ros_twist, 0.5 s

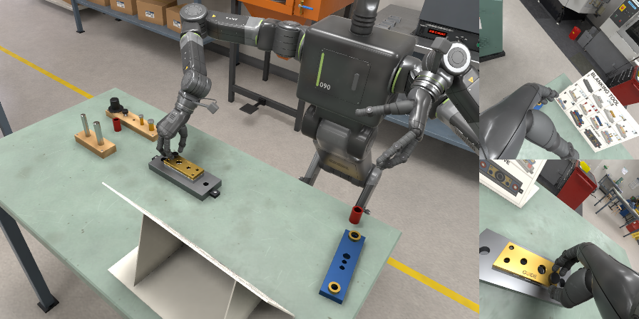R 443 -337 70, -1 0 -100, 99 -16 -1, 24, tips 15 26 124, 25 65 125, 5 65 125, -10 43 56, -22 42 51. L 404 214 371, 57 -68 -47, -55 -73 40, 96, tips 15 12 123, 21 -106 124, 4 -106 125, -13 -107 122, -28 -104 102. Base. Camera 1087 369 816, -63 -45 -63, -61 79 5

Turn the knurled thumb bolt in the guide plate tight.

right_twist: {linear: {x: -0.001, y: 0.000, z: 0.000}, angular: {x: -0.01, y: 0.00, z: 1.31}}
right_gripper: {position: 0.025}
right_thumb: {thumb_x: 0.000, thumb_y: 0.002, thumb_z: 0.001}
right_index: {index_x: -0.002, index_y: 0.001, index_z: 0.000}
right_middle: {middle_x: 0.002, middle_y: 0.001, middle_z: 0.000}
right_ring: {ring_x: 0.000, ring_y: -0.005, ring_z: 0.013}
right_little: {little_x: 0.002, little_y: -0.004, little_z: 0.012}
left_twist: {linear: {x: 0.000, y: 0.000, z: 0.000}, angular: {x: 0.00, y: 0.00, z: 0.00}}
left_gripper: {position: 0.096}
left_thumb: {thumb_x: 0.000, thumb_y: 0.000, thumb_z: 0.000}
left_index: {index_x: 0.000, index_y: 0.000, index_z: 0.000}
left_middle: {middle_x: 0.000, middle_y: 0.000, middle_z: 0.000}
left_ring: {ring_x: 0.000, ring_y: 0.000, ring_z: 0.000}
left_little: {little_x: 0.000, little_y: 0.000, little_z: 0.000}
cmd_vel: {linear: {x: 0.000, y: 0.000}, angular: {z: 0.000}}
